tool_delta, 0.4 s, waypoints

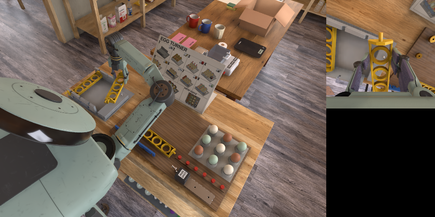R -201 859 851, 0 100 0, 97 0 -23, 53. Base. Camera 985, 3 80 60, 100 -4 0

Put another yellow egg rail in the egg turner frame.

R518388514501500541491 B500500500
